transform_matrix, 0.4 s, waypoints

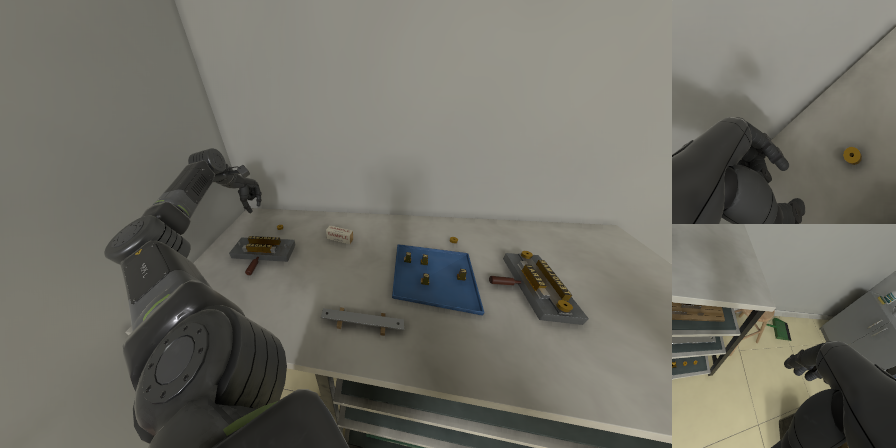R 319 -387 242, 0 0 -100, 100 0 0, 96, tips 15 -12 123, 21 106 124, 4 106 125, -13 107 122, -28 104 102. L 215 840 109, -1 -2 -100, -81 -59 2, 19, tips 15 -23 124, 15 -71 125, 7 -43 73, -10 -40 66, -21 -39 60. Base. Head 56 32. Camera 82 75 501, 43 70 -57, 82 -57 -7
right matrix: -0.002 1.000 0.000 0.319 1.000 0.002 -0.001 -0.387 -0.001 0.000 -1.000 0.242; gripper: 0.096; thumb: 0.015 -0.012 0.123; index: 0.021 0.106 0.124; middle: 0.004 0.106 0.125; ring: -0.013 0.107 0.122; little: -0.028 0.104 0.102
left matrix: 0.588 -0.809 -0.007 0.215 -0.809 -0.587 -0.023 0.840 0.014 0.019 -1.000 0.109; gripper: 0.019; thumb: 0.015 -0.023 0.124; index: 0.015 -0.071 0.125; middle: 0.007 -0.043 0.073; ring: -0.010 -0.040 0.066; little: -0.021 -0.039 0.060
base: 0.000 0.000 0.000
head: 0.969 0.561

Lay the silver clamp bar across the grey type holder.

right matrix: -0.002 1.000 0.000 0.319 1.000 0.002 0.000 -0.387 0.000 0.000 -1.000 0.242
left matrix: 0.588 -0.809 -0.007 0.215 -0.809 -0.588 -0.021 0.841 0.013 0.018 -1.000 0.125; gripper: 0.009; thumb: 0.015 -0.029 0.123; index: 0.015 -0.064 0.124; middle: 0.007 -0.043 0.074
